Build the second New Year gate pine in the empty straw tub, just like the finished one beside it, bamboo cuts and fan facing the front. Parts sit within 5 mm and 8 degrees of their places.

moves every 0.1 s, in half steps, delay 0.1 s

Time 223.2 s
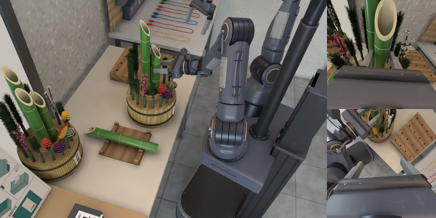C548 R544684541474595483445500584110e628621513 L501716508409528529530500595047e568632454

L543488484
L543478479498500496500
L542460473496500489500
L537454455493500481500
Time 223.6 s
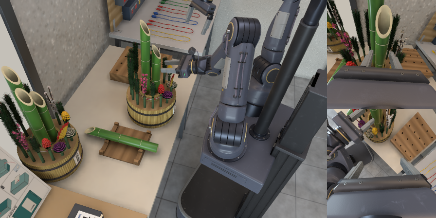C548 R544684541474595483445500584110e628621513 L510712504409530529531500595047e571629448

L528460429491498471500
L518472410489498467500
L508486397489500467500
L497498394489500467500
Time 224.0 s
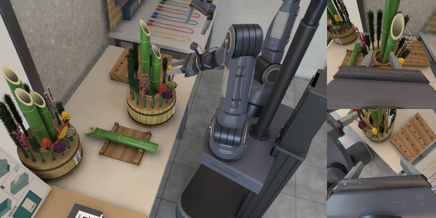C548 R544684541474595483445500583110e627621513 L515704489418550527531500595047e564619423

L493504390489498467500
L489510394489498467500
L484514400488498465500
L477520411488498465500
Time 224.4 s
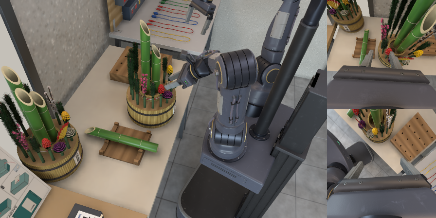C548 R544683541474595483445500584110e627621513 L513706467433571522531500595047e554620392

L469528423489500464500
L462538437488500465500
L454546452488500465500
L447554469488500465500
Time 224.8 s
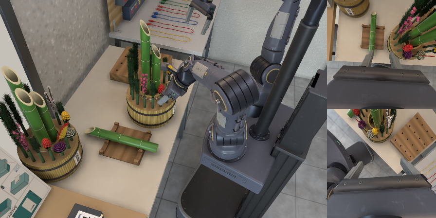C548 R544683541474595483445500584110e628621513 L504714450457589514530499595047e552624377

L441558483489500467500
L433562492488500468500
L431562500490500470500
L431564503490500470500
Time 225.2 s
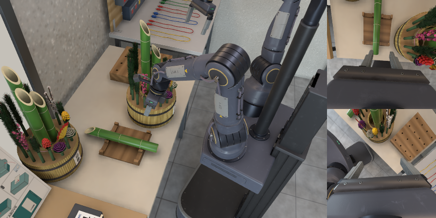C548 R544683541474595483445500584110e628621513 L490728448480598506529500596047e545621403

L429568505491500468500
L431568503491500468500
L434566503492500469500
L432566504491500468500
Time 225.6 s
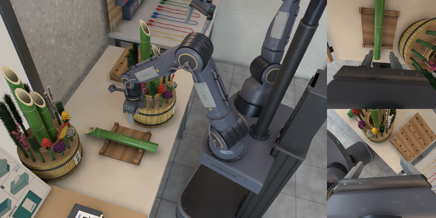C548 R544684541474595483445500584110e628621513 L476741449501600499529500596047e529628419

L429566505491500468500
L435566504491500471500
L445566502493500475500
L462560501494500479500
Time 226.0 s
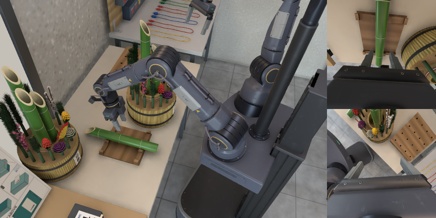C548 R544683541474595483445500584110e628621513 L462756450525597492529500596047e508648431

L480546498496500489500
L494526500498500496500
hold
L500500500
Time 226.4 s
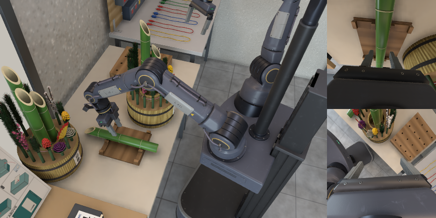C548 R544683541474595483445500584110e628621513 L458764450533594490529500596047e498663434

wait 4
L503498500
hold
hold
hold
L503514497
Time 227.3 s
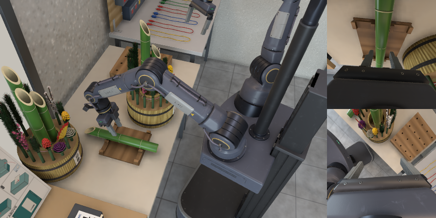C548 R544683541474595483445500584110e628621513 L458764450533594490529500596047e498663434

L503532497
L503548497
L500554497
L501550498
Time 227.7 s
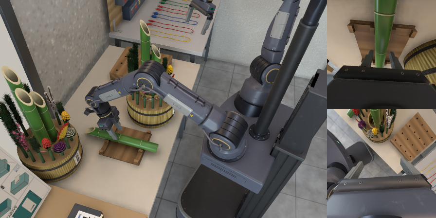C548 R544683541474595483445500584110e628621513 L458772450533594490529500596047e497666435

L501538498
L501520498
hold
hold
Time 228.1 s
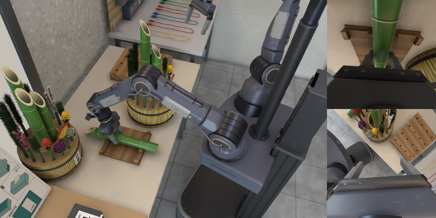C548 R544683541474595483445500584110e628621513 L458779450533594490529500596047e494672436

L503498500500500500483
hold
hold
hold
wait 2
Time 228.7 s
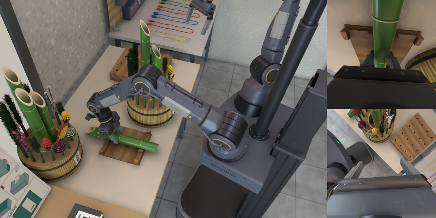C548 R544683541474595483445500584110e628621513 L458779450533594490529500596041e494672436

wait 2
L500492500
L500484500
L501474498
L501466498
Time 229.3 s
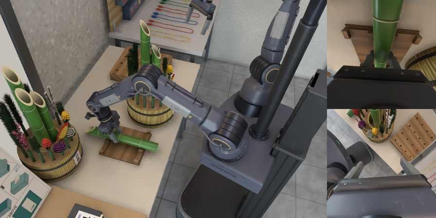C548 R544683541474595483445500584110e628621513 L458777450533594490529500596041e495671436

L501460498
L503454497502500501500e517468499
L511446491503500508500
L520436483505500518500
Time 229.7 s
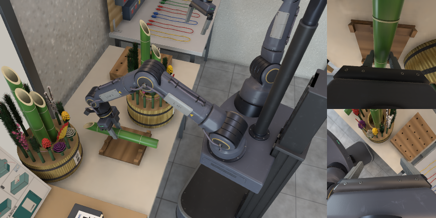C548 R544683541474595483445500584110e628621513 L458769450531595491529500596041e497666435

L528420477507498525500
L532412475509498529500
L536406481508498531500
L537404488508498531500
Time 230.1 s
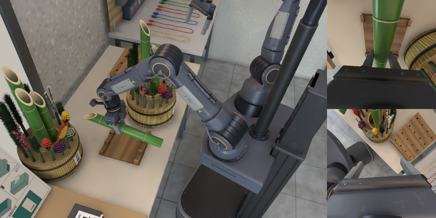C548 R544683541474595483445500583110e628621513 L464752445511599497528500596041e510644428

L541406499508500531500
L543408509508500531500
L545410521509498529500
L547412531507498528500
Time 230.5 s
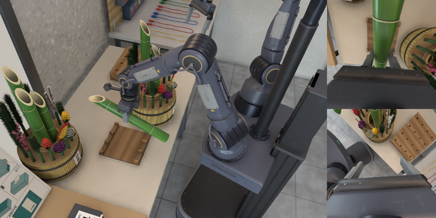C548 R544683541474595483445500584110e628621513 L473732446487599503528500596041e532626415

L548416539507500528500
L548416545507500528500
L550418546507500525500
L551418548507498525500
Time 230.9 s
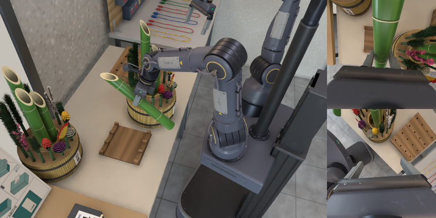C548 R544683541474595483445500584110e628621513 L483714455467594509527500596041e548620402

L550418549506498527500
L548418548507500528500
L550418546509500526500
L550418546507498525500
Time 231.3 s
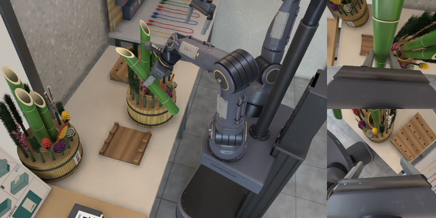C548 R544683541474595483445500584110e628621513 L495694467447583514527500596041e553621389

L548416548509498526500
L547418549507500528500
L544414550509500529500
L540412551509498532500
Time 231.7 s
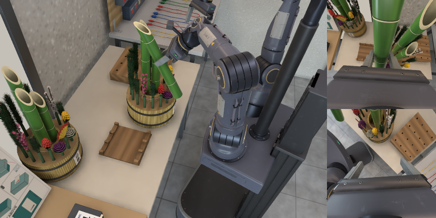C548 R544683541474595483445500584110e627621513 L504678476433572518526500597041e554620389

L529412552511498533500
L513420552511500533500
L476440545511500533500e525492541
L444468539511498533500
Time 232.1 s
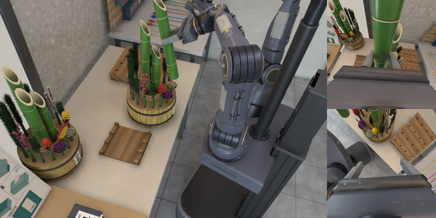C548 R544683541474595483445500584110e627621513 L508661488417552522525499597041e559619396

L440518529510498528500
L450566517508500518500
L472594507505502510500
L490602499
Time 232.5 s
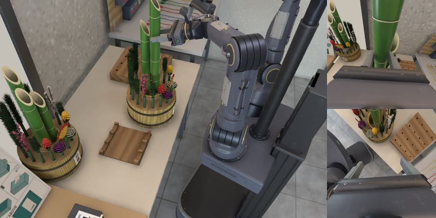C548 R544684541474595483445500584110e628621513 L496670494409534525525496597041e563618410

L497602495
L500592494
L501570496
L503544497
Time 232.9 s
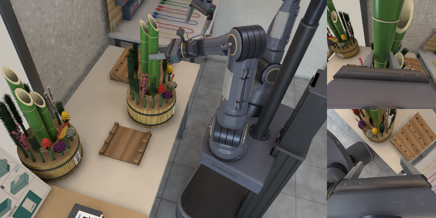C548 R544683541474595483445500584110e628621513 L496688494409534524525496597041e565619419

L501520496
hold
hold
L496506505
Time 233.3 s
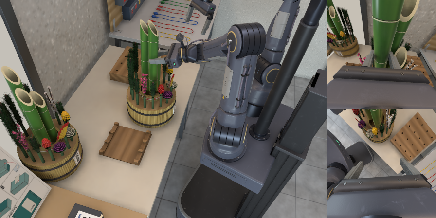C548 R544683541474595483445500584110e628621513 L496692494409535524525497597041e566619424

L491518511
L492532509
L497542500e513514546
L500542497500500503500e514514544
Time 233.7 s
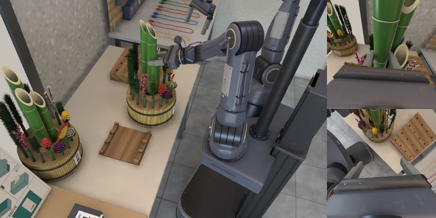C548 R544684541474595483445500584110e628621513 L494699496409535524524496597041e567621432

L503536497
L501532496500500500500
L503524497
L501512498
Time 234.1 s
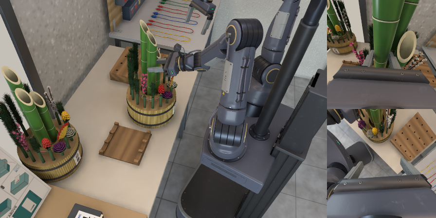C548 R544683541474595483445500584110e628621513 L494706496409534524525497597041e568624437

hold
hold
hold
L498498496
L500488497
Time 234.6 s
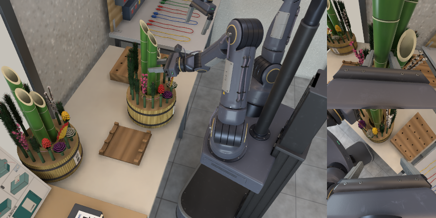C548 R544683541474595483445500584110e627621513 L494706496409533524525497597041e568624439

L505486497
L510492495
L510506495
L504516498
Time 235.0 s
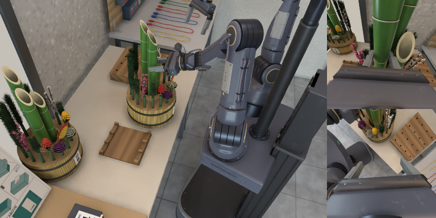C548 R544683541474595483445500584110e628621513 L495704495409534524525497597041e568623436

L500512497
hold
hold
hold
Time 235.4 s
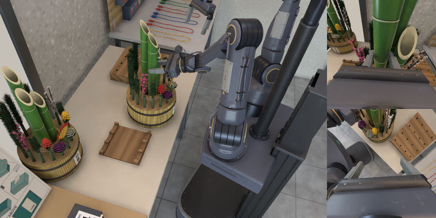C548 R544683541474595483445500584110e628621513 L495707495409534524525497597041e569624439

L503508500
L503518500
L503528500
L503532500
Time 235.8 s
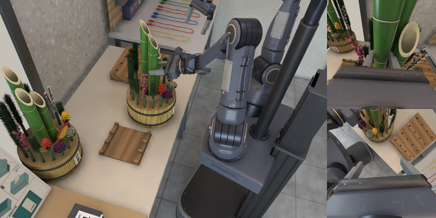C548 R544683541474595483445500584110e628621513 L495710495409534524524497597041e569625441

L503530500
L503524500
L501512498
L501502498
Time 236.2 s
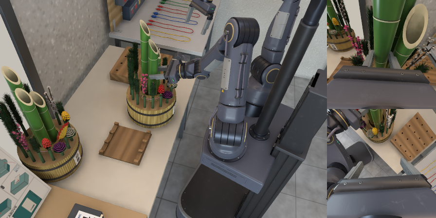C548 R544683541474595483445500584110e628621513 L496716496409534524524497597041e569628447

hold
hold
L501498498503500500510
L501498498503500500506
L501498498
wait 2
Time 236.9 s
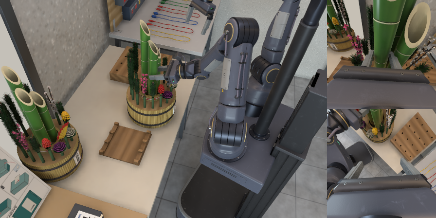C548 R544683541474595483445500584110e628621513 L496716496409534524524497597051e569628448

hold
L504498495
L511496494e512498495
L519492493
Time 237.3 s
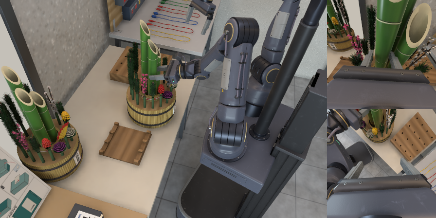C548 R544684541474595483445500584110e628621513 L496716496409534524524496597047e569628447

L528488490
L535486488
L542484486
L547478486
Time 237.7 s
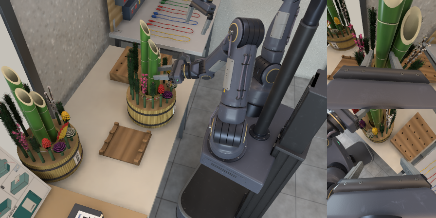C548 R544683541474595483445500584110e628621513 L501714494409534524525496597047e572627444

L556468482
L558452482498500499540
L554430484497502497540
L543414484497502497540
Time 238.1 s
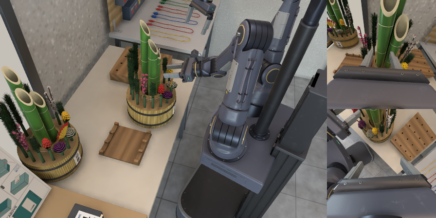C548 R544684541474595483445500584110e628621513 L513707491409534524525497597047e576622433

L533406487497504500540
L528406490497504500540
L525408490496502499530
L519426490
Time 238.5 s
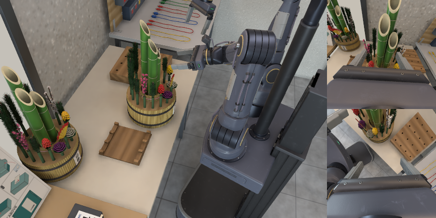C548 R544683541474595483445500584110e627621513 L521687489411536527528499596094e570618412

L515446495498502499500
L508470497
hold
hold
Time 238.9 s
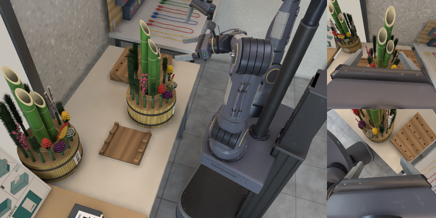C548 R544683541474595483445500584110e628621513 L524675488411538527529500596110e566618403

hold
hold
hold
hold
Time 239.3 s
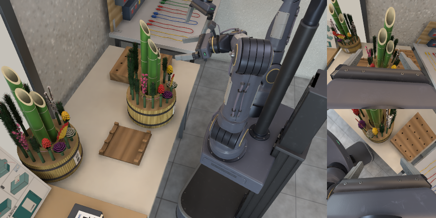C548 R544683541474595483445500584110e628621513 L524675488411537527529500596110e566618403

hold
hold
hold
hold
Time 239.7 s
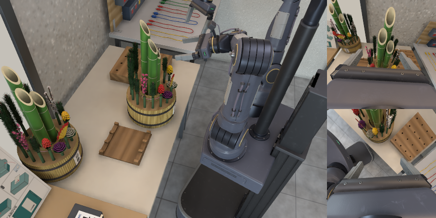C548 R544683541474595483445500584110e628621513 L524675488411537527529500596110e566618403

hold
hold
hold
hold
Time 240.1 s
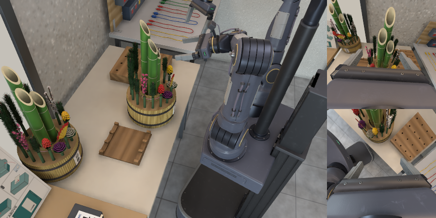C548 R544683541474595483445500584110e628621513 L524675488411537527529500596110e566618403

done
